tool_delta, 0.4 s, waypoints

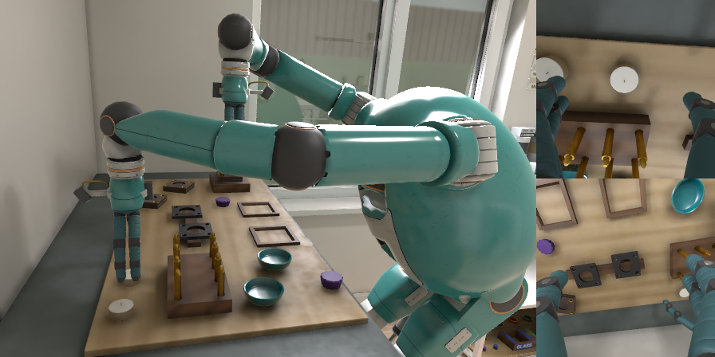R -69 170 843, 0 100 0, 13 0 -99, 125, tips 0 -72 146, 12 70 147, -12 70 147. L -231 337 636, 1 100 1, -25 0 97, 125, tips 0 72 146, 12 -71 147, -12 -71 147. Base. Camera 407, 1 28 96, 100 -5 0

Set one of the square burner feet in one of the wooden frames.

R439436529500500507469t500515500i500482500m500482500 L500500506500500500468t500486500i500519500m500519500 B500500500
